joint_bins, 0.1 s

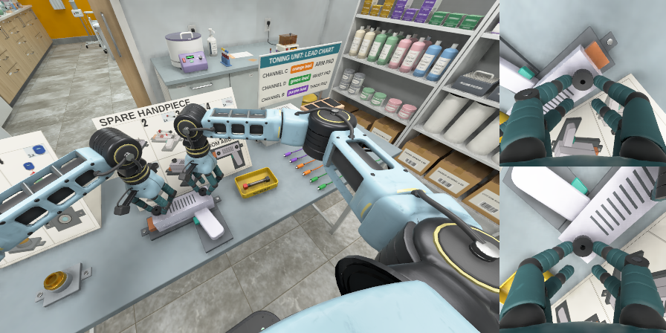R joints 85 29 -88 85 -90 89 -169, 507 -97 77, -6 5 -100, 71 70 -1, 21, tips 19 -18 131, 19 19 131, -19 20 131, -19 -20 131. L joints 79 21 -80 86 -102 92 114, 507 41 79, 5 -4 -100, 64 77 0, 25, tips 18 21 131, 19 -21 131, -19 -21 131, -19 20 131. Torso joints 694. Base. Camera 125 -40 535, 61 -34 -72, -49 -87 0

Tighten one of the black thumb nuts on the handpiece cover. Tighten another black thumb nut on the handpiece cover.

128 128 128 128 128 128 130 49 128 127 128 128 130 128 128 126 128 128 130 128 128 128 128 128 128 128 126 42 128 126 128 128 130 128 128 130 128 128 126 128 128 128 128 128
